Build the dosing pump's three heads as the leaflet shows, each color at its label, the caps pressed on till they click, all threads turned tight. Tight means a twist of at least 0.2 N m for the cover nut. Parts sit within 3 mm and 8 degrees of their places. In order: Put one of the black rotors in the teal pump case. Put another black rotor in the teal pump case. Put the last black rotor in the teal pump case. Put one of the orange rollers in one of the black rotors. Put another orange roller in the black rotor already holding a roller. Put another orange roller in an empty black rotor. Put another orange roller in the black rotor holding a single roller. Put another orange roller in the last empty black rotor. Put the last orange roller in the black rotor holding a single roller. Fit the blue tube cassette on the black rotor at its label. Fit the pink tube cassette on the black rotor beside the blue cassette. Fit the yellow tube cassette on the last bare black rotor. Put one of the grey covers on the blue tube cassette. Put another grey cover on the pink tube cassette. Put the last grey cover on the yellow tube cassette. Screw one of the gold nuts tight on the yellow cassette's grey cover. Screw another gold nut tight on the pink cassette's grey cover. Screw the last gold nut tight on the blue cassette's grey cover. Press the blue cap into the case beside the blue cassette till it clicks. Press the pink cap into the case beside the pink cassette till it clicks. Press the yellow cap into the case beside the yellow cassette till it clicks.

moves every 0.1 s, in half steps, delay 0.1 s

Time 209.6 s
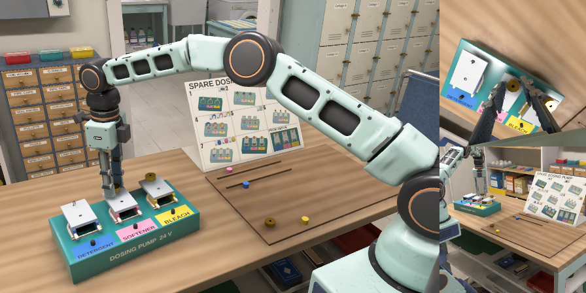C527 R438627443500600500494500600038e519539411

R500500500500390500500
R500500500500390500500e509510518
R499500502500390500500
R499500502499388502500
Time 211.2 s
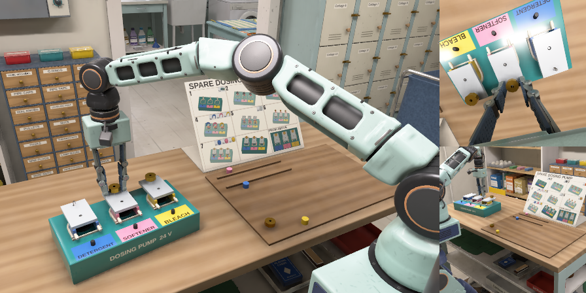C527 R438627443500600500410500456027e522543418

R498500499500608500500
R498500499500612500500
R498500499500610500500
R497500501500610500500e492498491
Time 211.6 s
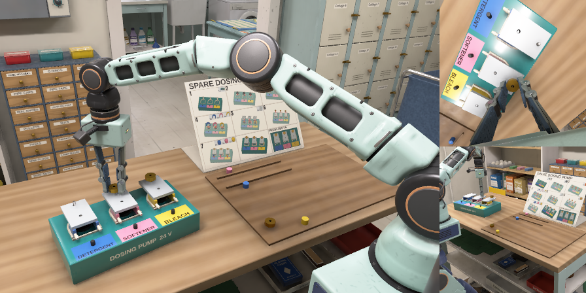C527 R438627443500600500406500534026e520541415

R497500501500612500500
R497500501498612499500
R497500501498612499500
R497500501500610500500
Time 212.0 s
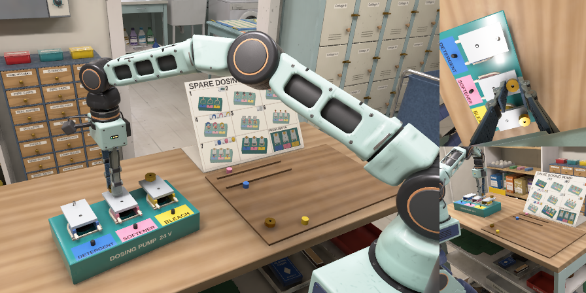C527 R438627443500600500463500593026e519540412

R497500501500612500500
R499500502500612500500
R499500502500612500500
R499500502498612499500
